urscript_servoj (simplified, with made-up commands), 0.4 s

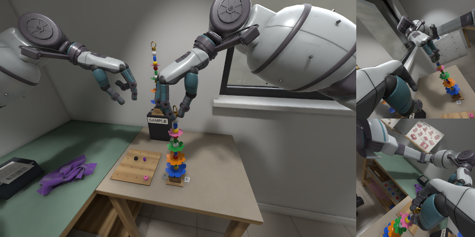R joints 130 31 -67 107 121 -79 -28, 567 71 1112, -2 3 -100, -33 94 4, 5, tips 20 46 152, 34 71 154, 9 73 154. L joints 112 71 -47 111 122 -71 -28, 635 266 1122, 10 -27 -96, -33 90 -29, 13, tips 21 -34 153, 23 -82 155, 8 -54 93. Torso joints 295. Base. Head 10 30. Camera 263 13 1270, 85 15 -50, 17 -99 0
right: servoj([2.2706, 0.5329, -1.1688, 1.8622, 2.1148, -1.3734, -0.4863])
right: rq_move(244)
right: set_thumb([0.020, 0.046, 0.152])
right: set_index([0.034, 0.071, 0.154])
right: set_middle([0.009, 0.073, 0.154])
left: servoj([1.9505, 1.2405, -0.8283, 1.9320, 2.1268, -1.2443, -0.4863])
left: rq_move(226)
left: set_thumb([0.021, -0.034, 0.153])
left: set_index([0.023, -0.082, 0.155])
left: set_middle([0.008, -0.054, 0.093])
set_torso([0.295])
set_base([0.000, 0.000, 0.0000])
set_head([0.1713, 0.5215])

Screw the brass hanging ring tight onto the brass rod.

right: servoj([2.4254, 0.6531, -1.3039, 2.0975, 1.7276, -1.1574, 0.3397])
right: rq_move(255)
right: set_thumb([0.024, 0.066, 0.145])
right: set_index([0.032, 0.061, 0.151])
right: set_middle([0.008, 0.062, 0.149])
left: servoj([1.9474, 1.2412, -0.8300, 1.9312, 2.1259, -1.2436, -0.4891])
left: set_index([0.023, -0.081, 0.155])
set_torso([0.297])
set_base([0.000, 0.000, 0.0004])
